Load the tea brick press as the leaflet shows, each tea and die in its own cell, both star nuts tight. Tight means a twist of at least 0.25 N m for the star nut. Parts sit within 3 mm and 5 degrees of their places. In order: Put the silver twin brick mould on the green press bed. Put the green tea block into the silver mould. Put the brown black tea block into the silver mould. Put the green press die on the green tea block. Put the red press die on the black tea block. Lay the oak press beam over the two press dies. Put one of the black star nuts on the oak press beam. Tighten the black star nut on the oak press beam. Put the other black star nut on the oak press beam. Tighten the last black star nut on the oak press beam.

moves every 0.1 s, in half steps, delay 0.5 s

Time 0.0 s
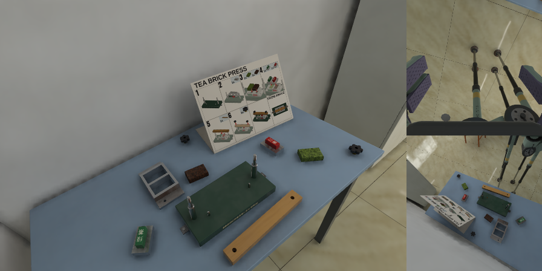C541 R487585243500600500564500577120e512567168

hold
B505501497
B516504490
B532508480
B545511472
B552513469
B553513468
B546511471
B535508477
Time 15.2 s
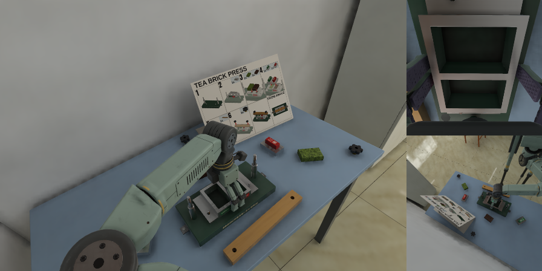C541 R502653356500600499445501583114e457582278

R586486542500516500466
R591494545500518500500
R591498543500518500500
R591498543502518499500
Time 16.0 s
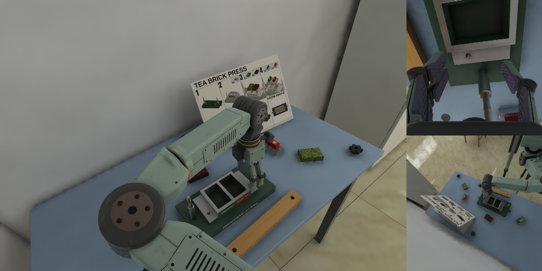C541 R524643366500600499458501591073e465578295

R593500544502518499500
R591502543502518499500
R589502544502516499500
R591502545502518499500
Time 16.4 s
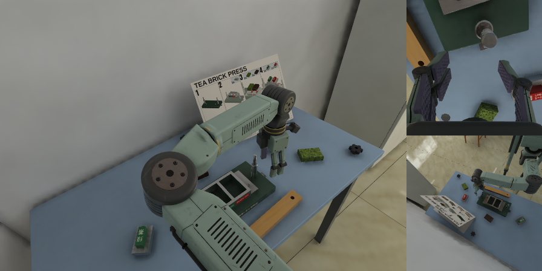C541 R543643376500600499471501596070e477578311

R591504543502518499500
R586508540502516499500
R572512536502514499500
R549514524504510499500
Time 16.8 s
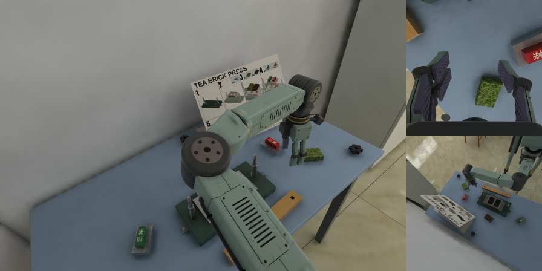C541 R563643385500600499484501599070e493580325

R527514513502506499500
R511510507
R503504503
hold
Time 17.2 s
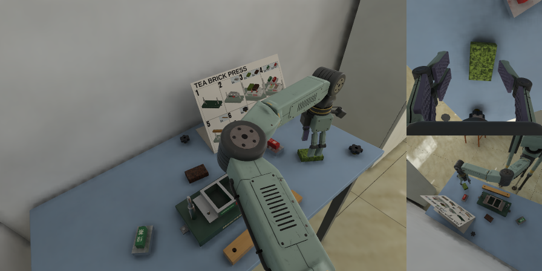C541 R582644394499600499496501600070e512584335

hold
hold
hold
R494506500
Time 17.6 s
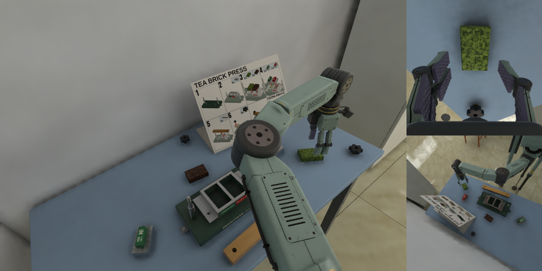C541 R588647397499600499500501600070e520586338

R490514501
R488526502
R490534501
R493534498
R497530499500500500474
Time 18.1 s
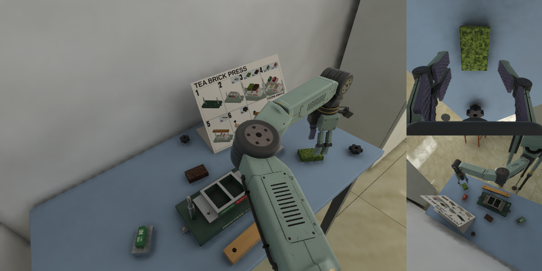C541 R588647397500600500500500600070e519586338

R500520500
R500512500
hold
hold
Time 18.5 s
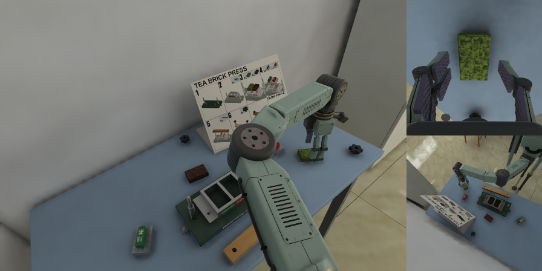C541 R585653397500600500500500600070e517588338

hold
hold
R495484497500496500500
R489466491500490500496
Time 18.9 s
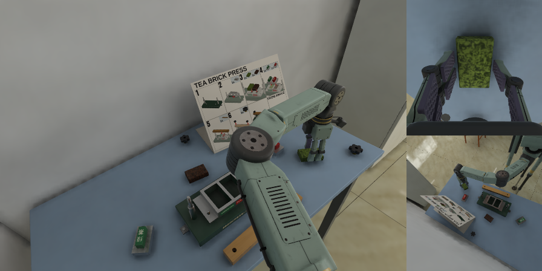C541 R585657397500600500500500600051e517591338

R468448470500472500500
R445442446500454500500
R433448431499442498500
R431458425497438499500
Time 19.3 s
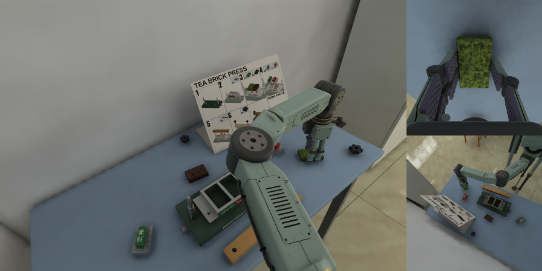C541 R585656397500600500500500600047e517591338

R428468424498438501500e418472444
R424472423498438501500e417488442
R420476424498436501500e417490434
R414478426497434499500e418506431
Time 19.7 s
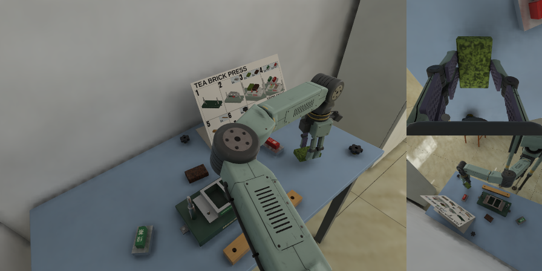C541 R577646389500600501475499597047e508584334

R412482433497436499500e423506426
R406486439498436501500e430492415
R402488447496436501500
R398490454498434501500
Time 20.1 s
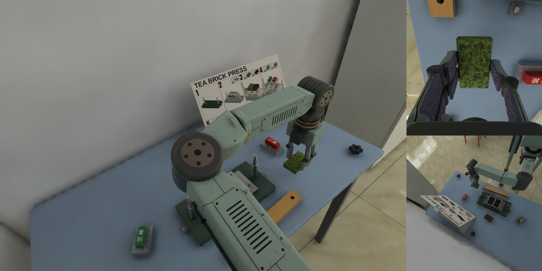C541 R561639373500600501434499575046e489577321

R393494464498434501500e450492407
R392498475498436501500e453524422
R391502486498436501500e459530429
R391508492500436500500
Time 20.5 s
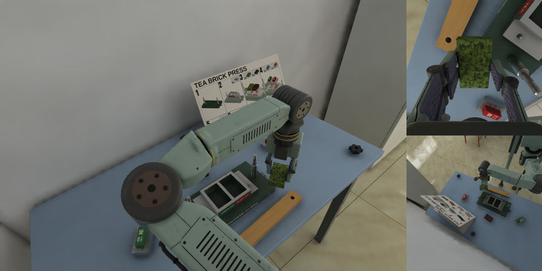C541 R542635359500600501407500537046e472576304

R399514498500442500500
R408518501500448500500
R440518502501466502500
R467516502501482502500
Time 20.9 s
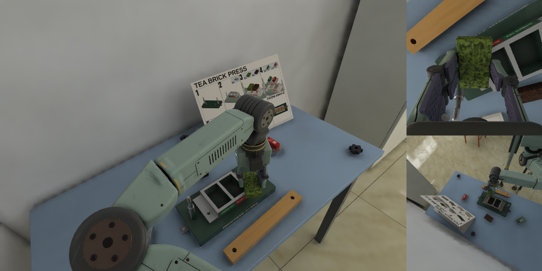C541 R518634352500600500401500488046e461577285

R488508502499492503500
R496502501
R500500500500500500500
hold
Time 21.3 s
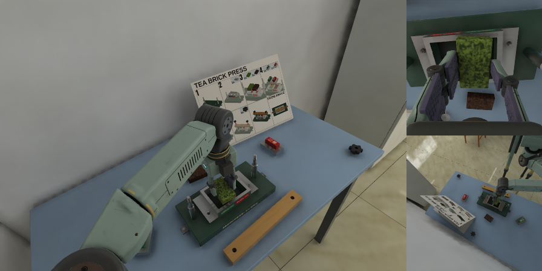C541 R498638351501600500414501449046e456579271

hold
R502502499
R504506499
R502510499
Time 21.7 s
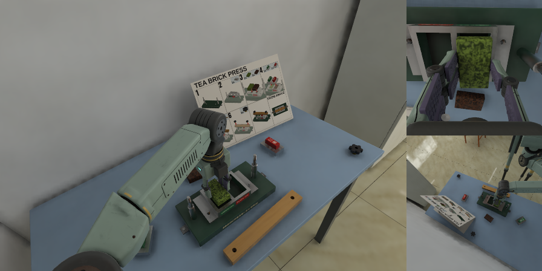C541 R495639351500600500417500444046e456579270

R500510500
R500510500
R502510499
R502512499
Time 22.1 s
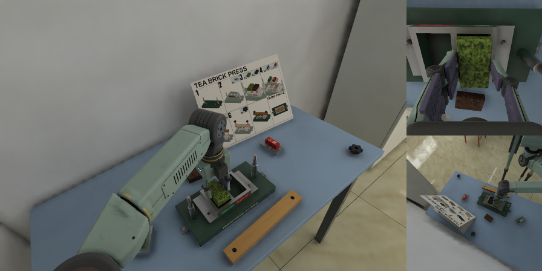C541 R495640351500600500417500445046e455580270

R500512500
R500510500
R500508500
R500506500
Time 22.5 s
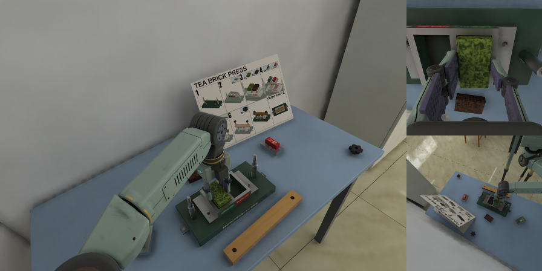C541 R495642351500600500417500445046e455581270

hold
hold
hold
R500498500500500500516
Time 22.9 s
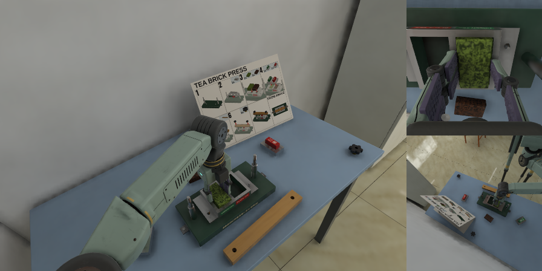C541 R496644351500600500417500445046e455582270

hold
R500500500
hold
hold
hold
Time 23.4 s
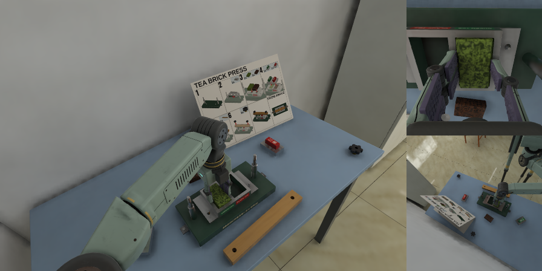C541 R496645351500600500417500445046e455582270

hold
hold
R499482503500496500500
R494468508500486500507
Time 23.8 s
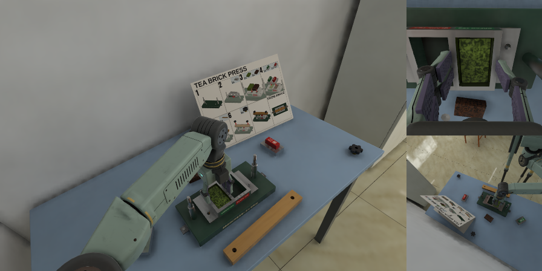C541 R496645351500600500417500445063e455582270

R480468529500464500500
R467478550500442500500
R462488560500432500500
R463496562500430500500
R461498562501430502500
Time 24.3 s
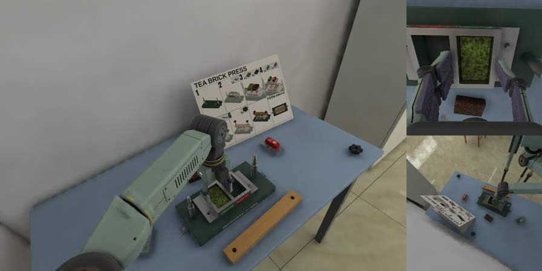C541 R495643352500600500418500443063e455581270

R461500562501430502500
R460506561503430501500
R461512562503428501500
R463520557502432499500e514516546
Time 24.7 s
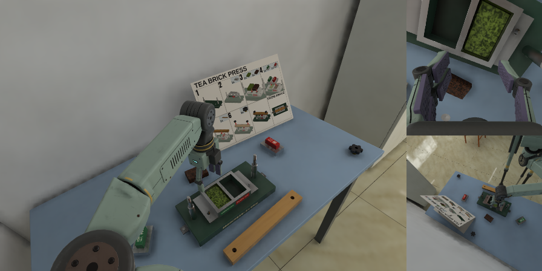C541 R489638362500600500449500414070e458577276

R469528549500442500500e512522540
R480532531501458502500
R492528515503476501500
R497516505503488501500
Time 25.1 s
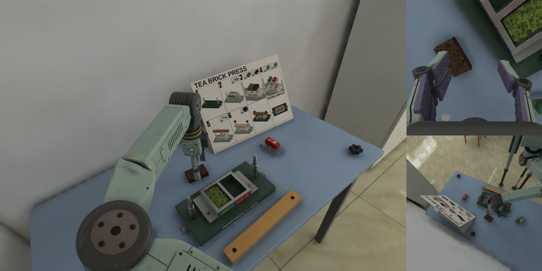C541 R480639375500600500500500400070e462576285

hold
hold
R500500500
R500502500
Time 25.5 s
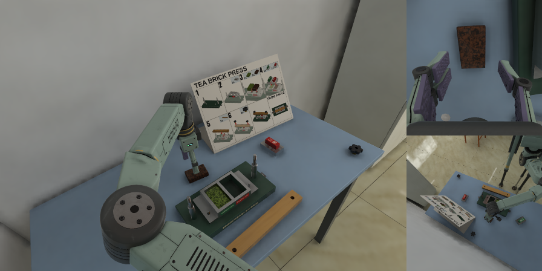C541 R475645384500600499537499407070e465579294

R504508501
R508516504
R510528505
R509538503
R507536502
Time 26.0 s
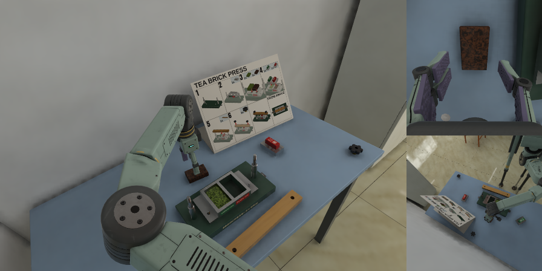C541 R474646385500600500540500408070e464580294

R503530501500500500474
R500520500
R500512500
hold
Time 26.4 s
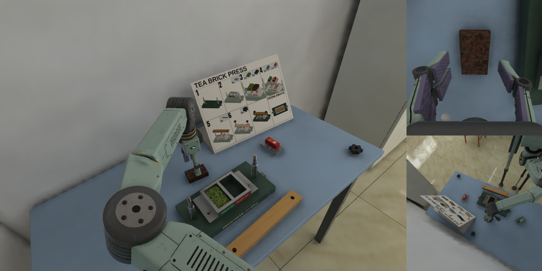C541 R476649385500600500540500408070e464582295

hold
hold
hold
hold
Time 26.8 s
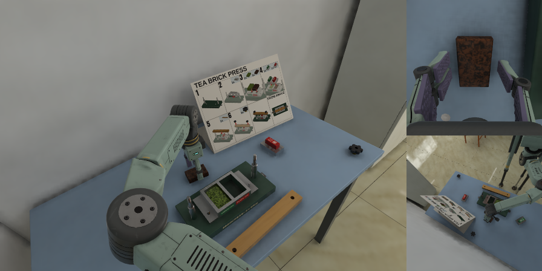C541 R477656385500600500540500408065e464585296

R499484498500502500496
R503464497500508500500
R515440489500528500500
R530426480500548500500
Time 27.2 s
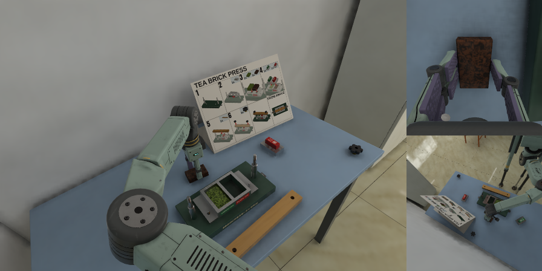C541 R477657385500600500540500408047e464585296

R540428473500558500500
R546438465498560501500
R549454462498560501500
R552466459497562499500
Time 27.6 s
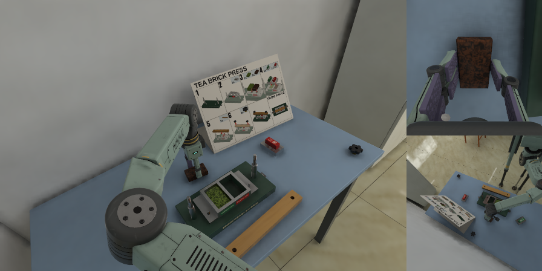C541 R477653385500600500538500407047e464583296

R552480457497560499500
R553490456499560498500
R553500454499562498500
R553508454500562500500e487516485
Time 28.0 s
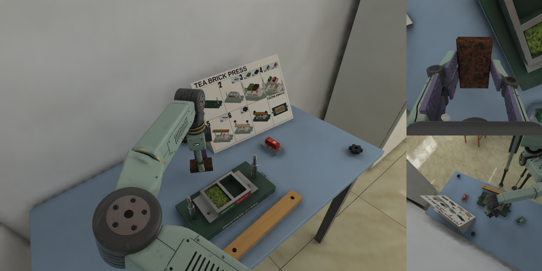C541 R485638380499600501499501400046e464576291

R548516458500556500500
R541522464497550499500
R528522475497534499500
R515520487500520500500
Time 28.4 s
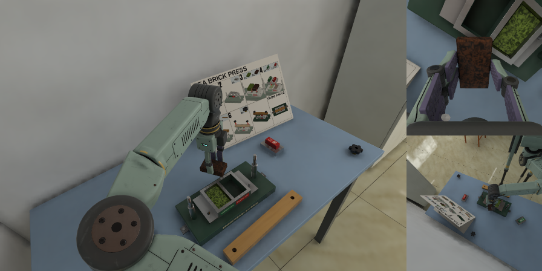C541 R496633370500600500455500411046e463574286

hold
R502504499
R500500500
hold
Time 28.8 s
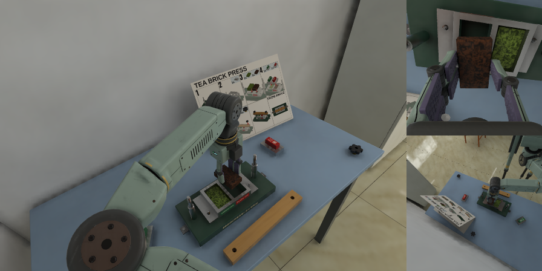C541 R506636361500600500422500438046e460577283

hold
R500502500
R502506499
R501510497
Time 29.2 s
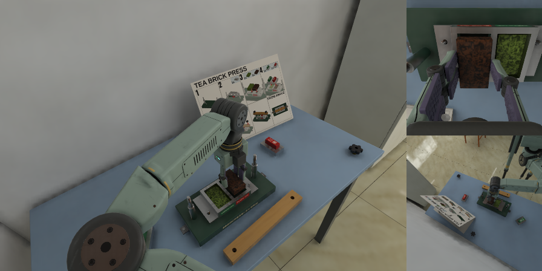C541 R508639360500600500416500445046e459579283

R502510499
R500510500
R500512500
R500512500
R500510500
R500510500
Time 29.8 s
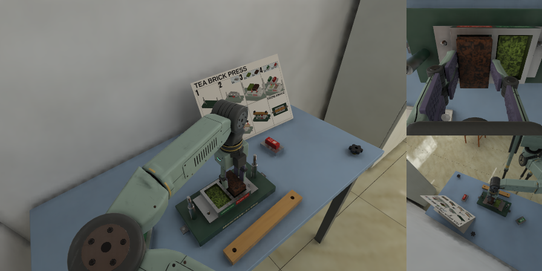C541 R508640359500600500417500445046e459579283

R500510500
hold
hold
hold
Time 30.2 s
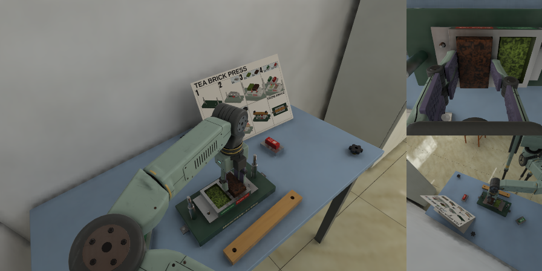C541 R508643359500600500417500445046e459580283

R500500500500500500516
hold
hold
hold
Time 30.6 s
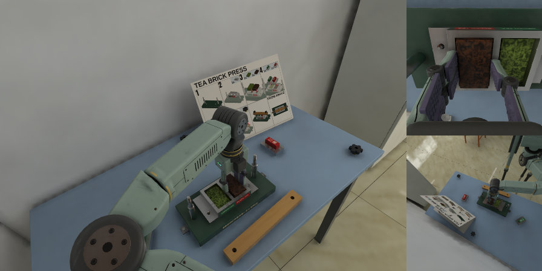C541 R508645359500600500417500445046e459581283

hold
hold
hold
hold
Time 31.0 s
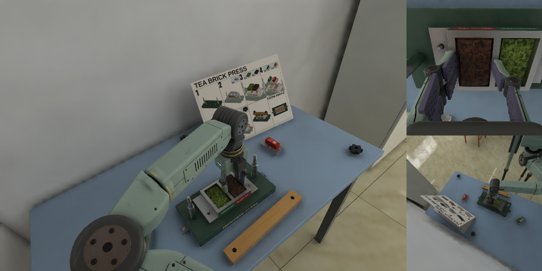C541 R508645359500600500417500445055e459581283

R496484499500502500500
R485468498500504500479
R451468496500510500500
R415478495500516500500
R397488492500520500500
R396492488498522501500
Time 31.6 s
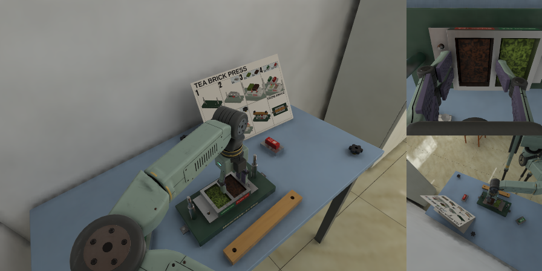C541 R508645359500600500417500445063e459581283

R396496482498522501500
R396498476500522500500
R400500466501520502500
R401500457501520502500
